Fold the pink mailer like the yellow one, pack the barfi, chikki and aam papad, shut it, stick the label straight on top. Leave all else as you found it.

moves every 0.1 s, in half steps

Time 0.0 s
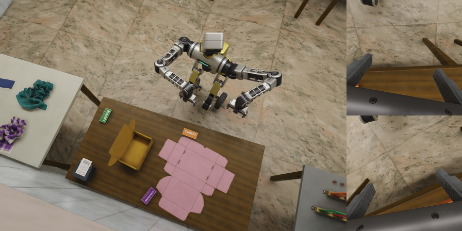C571 R505892407500600500583500445110e455848458 L588873378500600500583500445110e645830420

hold
hold
L500502498500496502500
L500504496500492506500
L499508492497488508500
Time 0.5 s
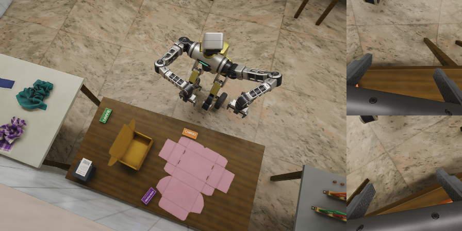C571 R505892407500600500583500445110e455848458 L588874378498600500585501447110e646831420

L499512488497482512500
L497514486497478516500
L493516483497474518500
L487520483498470520500
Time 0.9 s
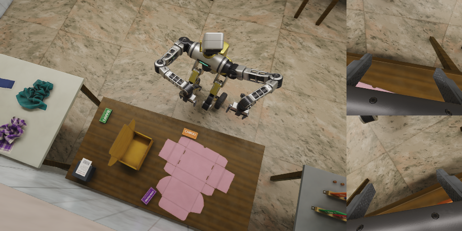C571 R505892407500600500583500445110e455848458 L587877374486599496592511463110e649837421

L482522480500468524500
L476524478500466528500
L468524477502464530500e511552491
L456522476505464533500e507562483
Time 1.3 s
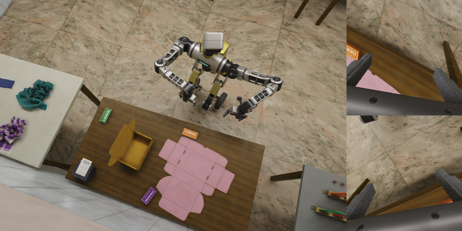C571 R505892407500600500583500445110e455848458 L581882370467594491594532488110e652847420

L444520475507466533500e500560476
L432516478509466535500e494560471
L421510484511468535500e488554469
L411502487511472535500e479548464
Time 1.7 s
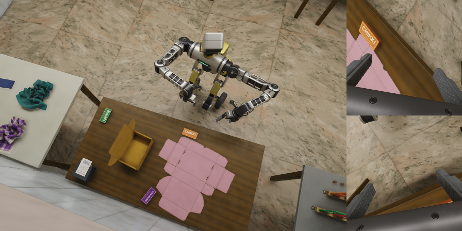C571 R505892407500600500583500445110e455848458 L565885365447584488583554513110e651860414

L416500495516474527500e473542462
Re502496500 L433498507519476516500e471530462
L451500516520478504500e471516464
Re500500502 L456498521520478496500e467508463
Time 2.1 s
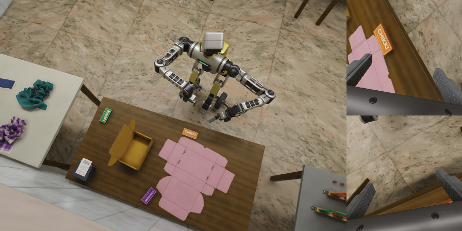C571 R505892407500600500583500445110e455848458 L552885367442580489574558535110e645867406

L460496519517478493500e465500463
Re500502500 L465492515513478491500e465494465
Re500500500 L469492516511478489500e463486467
Re500500500 L471488514507478489500e464480471
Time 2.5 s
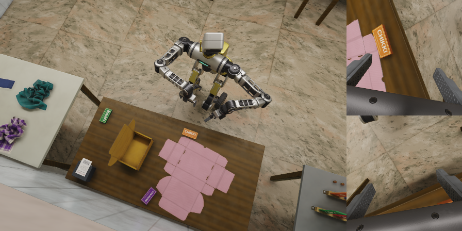C571 R505892407500600500583500445110e455848458 L545884370449585488571550550110e636865398

L475486512503476488500e466474475
L479484508499476488500e466470477
L483484507497476490500e467468481
L488482505495476490500e471464486
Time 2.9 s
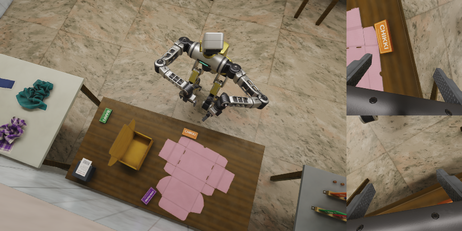C571 R505892407500600500583500445110e455847458 L540880372460589479564544563110e629859393

L490480501493476491500e473460490
L492480499493478491500e477462492
L496482500493480493500e480468494
L498484498492480495500e484472497
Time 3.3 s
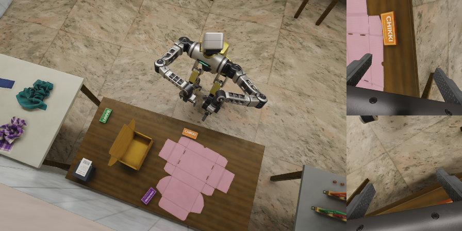C571 R505891407500600500583500445110e455847458 L539876372470590468555544571110e624851391

L500484498492482495500e488474499
L500486498492486497500e492478501
L500490498494490498500
L500494498496494498500
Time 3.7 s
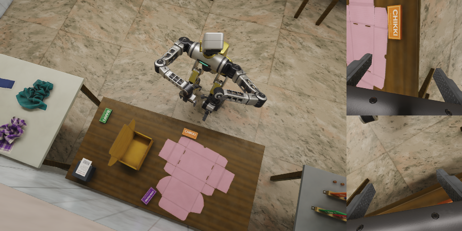C571 R505892407500600500583500445110e455847458 L539873372475589461549546574110e622847391

L500496498
hold
hold
hold
R500494500e500498498 L500492500e502490502
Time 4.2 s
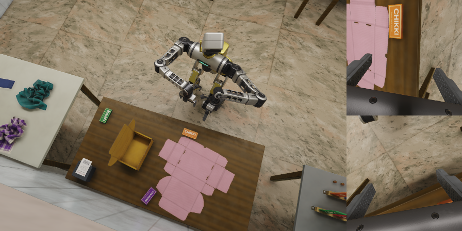C571 R505891407500600500583500445110e455847458 L539873372476588460549547574110e621846391

R500478500e500482498 L500478500e502476502
R500462500e500466500 L500462502e500464500
R500454500e500458500 L500456502e500458500
R500458500e500458500 L500458500e500458500
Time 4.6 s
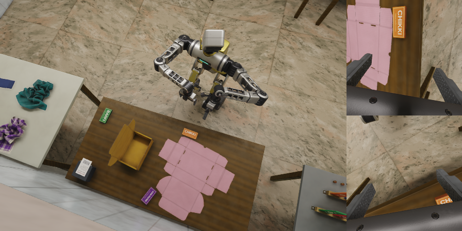C571 R505884407500600500583500445110e455841458 L539866372475588460549547574110e621839391

R500470500e498464500 L500468498e502464500
R500486500
R500498500 L500498500
hold
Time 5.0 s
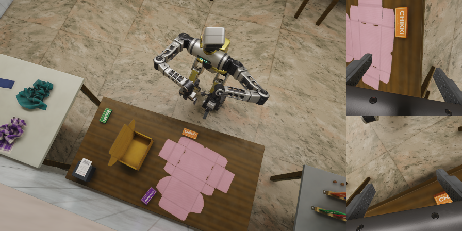C571 R505881407500600500583500445110e455837458 L539862372476589460549547574110e621835391

hold
hold
hold
B500500503
B499500508
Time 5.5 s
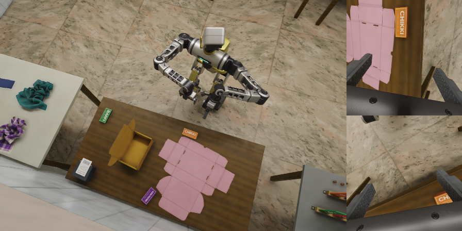C571 R505880406500600500583500445110e455837457 L539862372476588460549547574110e621835391

B498500514
B498500520
L502500500 B498500527
B497500533
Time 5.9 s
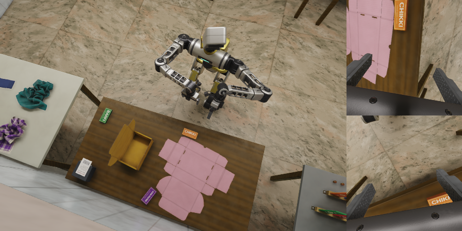C571 R509880405500600500586500449110e458837453 L545862372477588459546547576110e628835396

R502500500 B496500538
B496500543
B496500548
L502500500500498500500 B495500553
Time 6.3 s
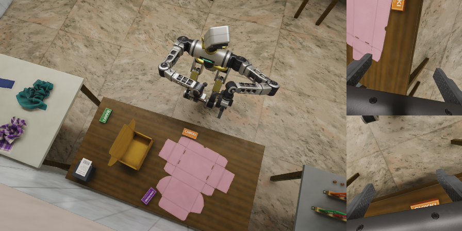C571 R523880402500600500592500461110e465837443 L564862374483588456535547581110e641835408

B494499557
B494499562
B494500566
B493500570
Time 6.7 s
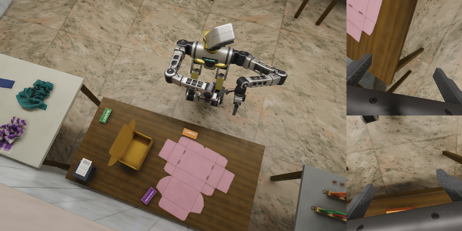C571 R542880401500600500598500478110e478837431 L587862381492588454519547586110e657835429

R502500500 B493500573
B493499577
B492499579
B492499582
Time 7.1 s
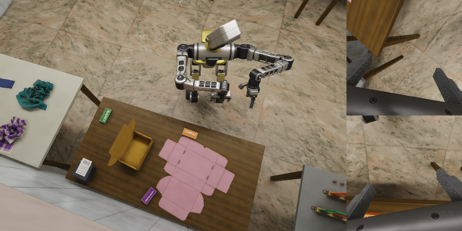C571 R566881404500600500600500501110e496837419 L614862395502588453499547588110e671835457

B492500583
B492500585
B492499586
B492499587
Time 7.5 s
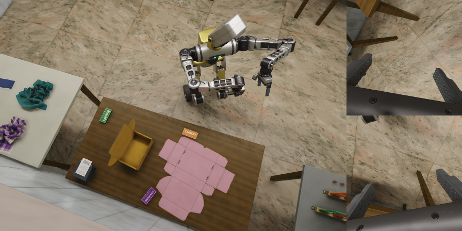C571 R590880415500600500597500526110e519837411 L639862418514588455476547585110e678835492

L500500500 B492499587
B491500587
B491499586
B492499585
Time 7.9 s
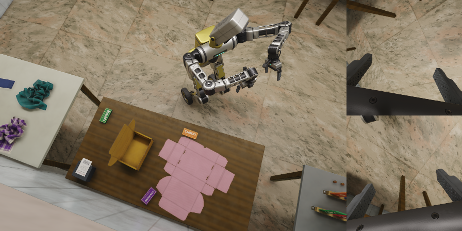C571 R611880431500600500587500550110e544837409 L658862447525588461455547576110e677835529

B492499583
B492500582
B493500579
B493499577
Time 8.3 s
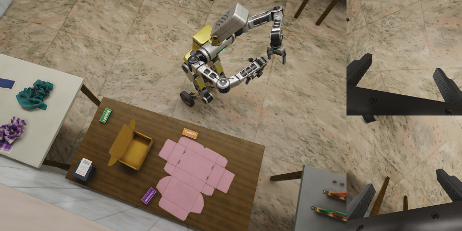C571 R627880451500600500572500570110e567837413 L668862478534588468438547563110e667835562

B493499574
B493500571
B494500566
B494500562
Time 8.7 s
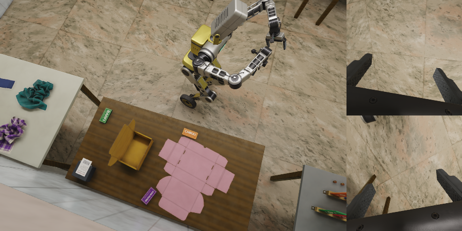C571 R636880469500600500557500582110e585837421 L671862502539588475427547550110e652835588

B494499558
B495500554
B495500549
L500500498 B496500544
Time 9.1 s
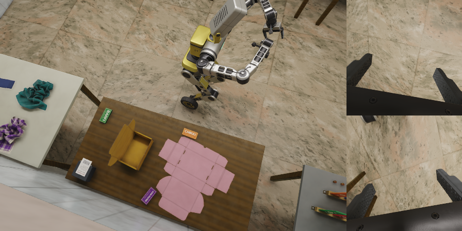C571 R641880487500600500541500591110e598837430 L669862527543588483419547536110e637835605

B496500538
R500500498 L500500498 B497500533
B497500527
B498500521
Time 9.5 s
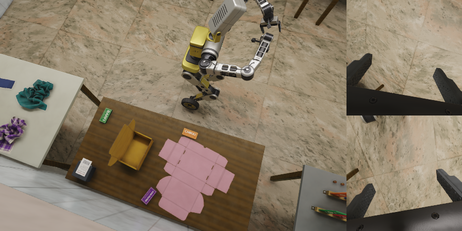C571 R642880497500600500532500595110e605837436 L666862539545588487416547528110e626835614

L500500498 B499500515
R500500498 B499500509
hold
B502500496
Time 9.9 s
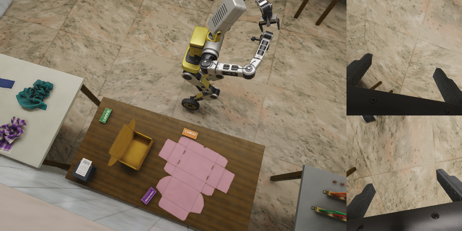C571 R642880501500600500529500596110e607837438 L665862544545588489415547525110e623835617

B506500489
B510499481
B514499474
R500500498 L500500498500502500500 B517500467
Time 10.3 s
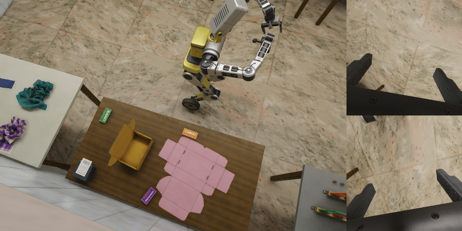C571 R644880494500600500533500594110e607837434 L669862536545588486417547529110e631835611

B520500460
L500500498 B524499454
B527498448
R500500498 B530498442
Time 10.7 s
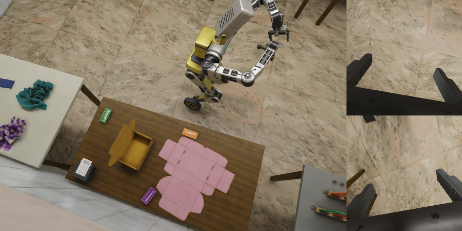C571 R650880477500600500546500589110e604837422 L680862515542588480421547541110e652835595

B532498436
B535498431
L500500498 B537498427
B539497424
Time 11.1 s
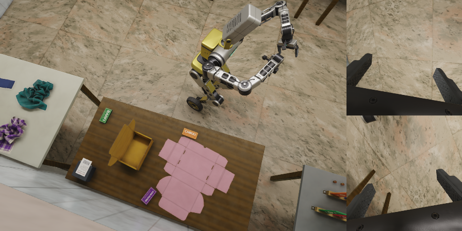C571 R653880451500600500563500578110e597837406 L691862482537588472431547556110e679835565

B541497421
B542497418
B542497416
R498500500 B543497415
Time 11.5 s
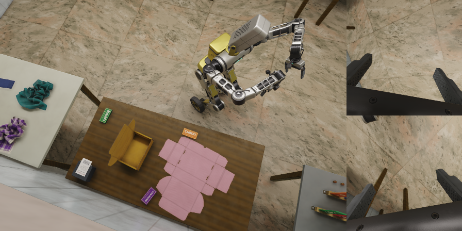C571 R650880419500600500580500560110e585837389 L694862440529588464447547571110e703835524

B544496415
B544496415
B543497416
B542497417
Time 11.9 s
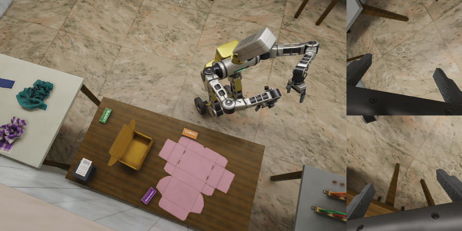C571 R638880387500600500592500538110e568837375 L687862396519589458466547582110e717835475

L500500500 B541497419
B539497422
B537497426
B536498430
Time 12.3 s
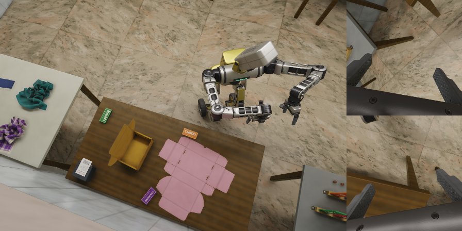C571 R621880362500600500599500516110e550837366 L670862359509589454486547587110e718835429

R500500500 B534498435
B531498439
B528498445
L500500502 B525499451
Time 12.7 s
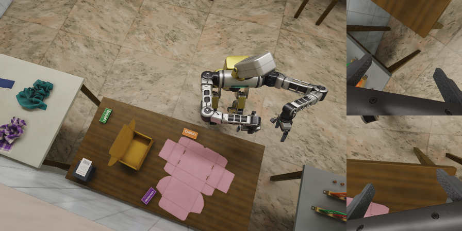C571 R604880345500600500600500497110e534837362 L651862333500589453503547588110e711835393

R502500500 B522500457
L502500502 B518500464
B515499471
L502498502 B511499478
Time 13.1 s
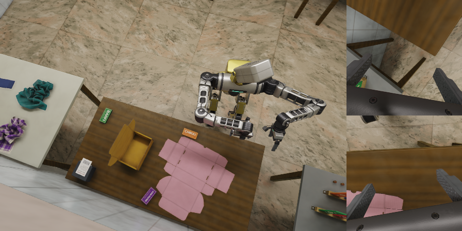C571 R592880336500600500599500486110e525837361 L638862320495588454512547588110e704835373

B507500486
R502500502 B503500493
L504500500
hold
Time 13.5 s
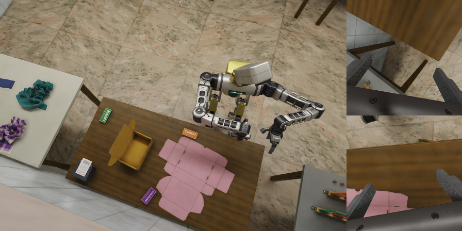C571 R589880335500600500599500483110e523837361 L635862317494588454515547587110e702835368

L500500500
hold
hold
hold
B502500499
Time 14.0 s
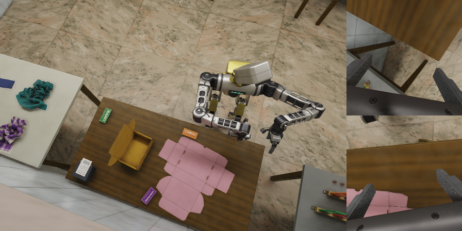C571 R589880335500600500599500484110e523837361 L635862317494588454515547587110e702835368

B512500495
B527500490
B538500486
B538499486
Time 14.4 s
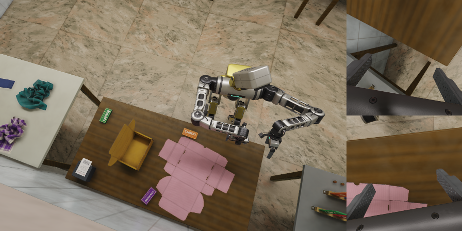C571 R585880325500600500598500481110e519837353 L630862306493588454517547587110e699835356

B527499491
hold
hold
hold
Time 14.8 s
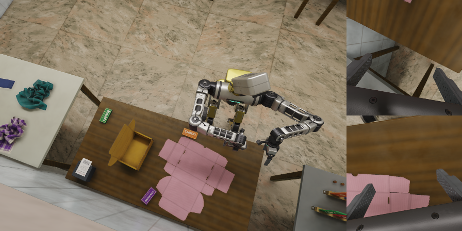C571 R582880319500600500598500479110e517837348 L627862299492588454518547587110e696835347

hold
hold
hold
R477506510500516500500 L466518473496504502500
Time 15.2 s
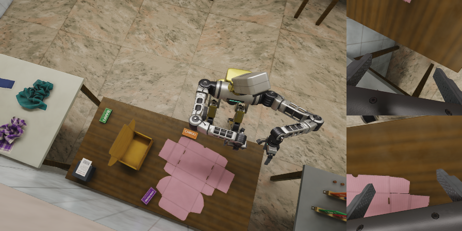C571 R582880319500600500598500479110e517837348 L627862299492588454518547586110e696835348

R454512520500532500466 L432536446492508503460
R442516523500538500500 L413544433490510503460
R444514524500538500500 L415542435490510503460
R444514524500540500500 L417542435490510505460
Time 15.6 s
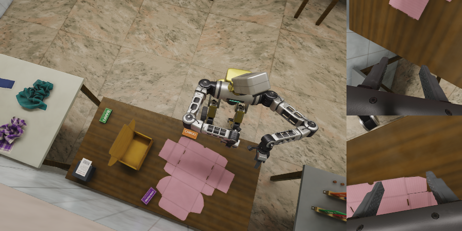C571 R571883324500600499590500455076e505838351 L611870287487585449523552582055e685836337

R444516524502540500500 L417544435490508505460e437510457
R444516524502538500500 L415544435488508503470e435508461
R444514524500538500500 L415542433488510503500
R444514524500538500500 L415542435490510505500
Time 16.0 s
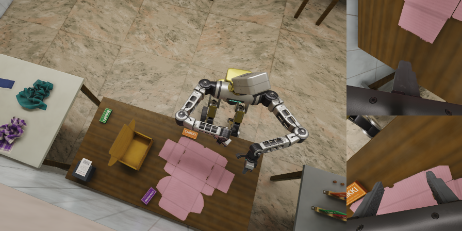C571 R561886328500600500575500434076e493840357 L595878275482581445526558577000e671839328

R446514524500538500500 L417542435490510505500
R446514524500538500500 L417542435488510505500
R444514524502538500500 L415542433488510505500
R444514524502538500500 L415542435488510503500e413528483
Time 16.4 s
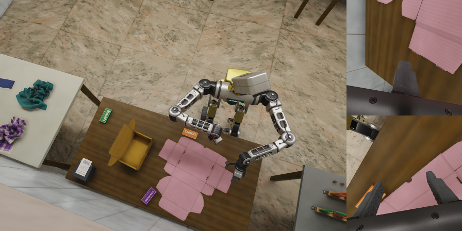C571 R547889334500600500550500414076e483842366 L575889259475576440530565570000e655846323

R444514524500538500500 L415540435488510503500e412528491
R446514524500538500500 L417540435488510505500e404536494
R446516524500538500500 L423538440490508505500e406540502
R444516524502538502500 L451524462494506504500e437526505
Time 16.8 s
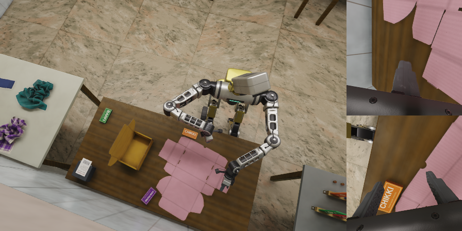C571 R535893339501600500524499403076e473844376 L558898246469571436533571563000e635853322

R444514524502538502500
R446512524500538500500 L500498496
R446514524500538500500e469506558
R444514524500540500500e473508558
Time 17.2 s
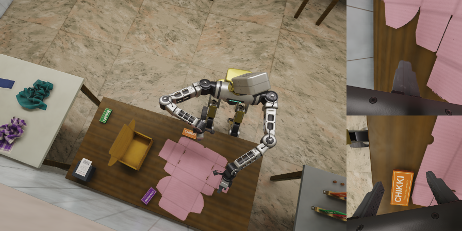C571 R523896344500600500495500400076e466846388 L556898244467570436533572561000e632854322

R444514524500538500500e475508562
R444514524500538500500
R448512522500536502500
R469508514500522502500
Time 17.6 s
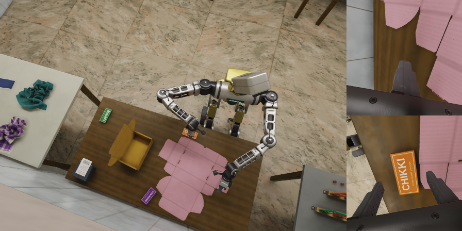C571 R512899349500600500467500405076e461848401 L556898244467570436533572561000e632854322

R490504505 L500500500
hold
hold
R496526500
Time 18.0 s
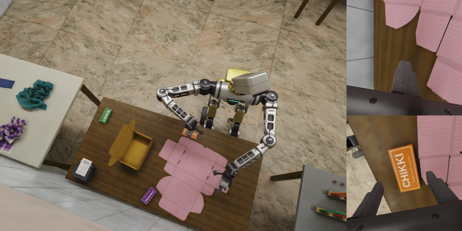C571 R510900350500600500465499406076e461849402 L556898244467570436533572561000e632854322

R492552497500500500497
R490566497
R492562499500500500497
R496548500
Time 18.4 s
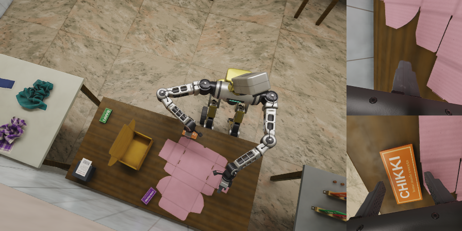C571 R509911349500600500464500407070e461853403 L556898244467570436533572561000e632854322

R498532500500498500497
R500516500
R500506500500500500497
hold
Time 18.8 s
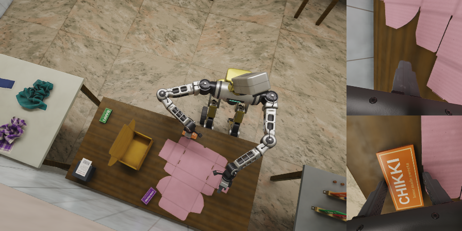C571 R508916349500600500465500406064e461854403 L556898244467570436533572561000e632854322

R500500500500500500497
hold
R500500500500500500497
hold
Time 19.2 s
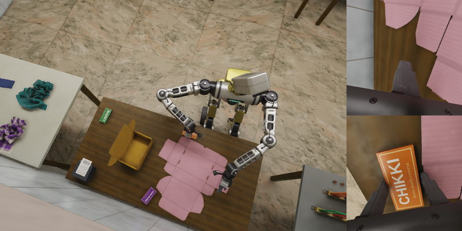C571 R508916349500600500465500406058e461854403 L556898244467570436533572561000e632854322

R500500500500500500497
hold
R500500500500500500497
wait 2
R473476510500500500497
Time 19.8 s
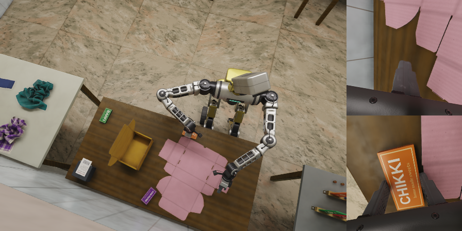C571 R508916349500600500465500406053e461854403 L556898244467570436533572561000e632854322

R444454522500502500500
R421456532
R409474537
R403486538
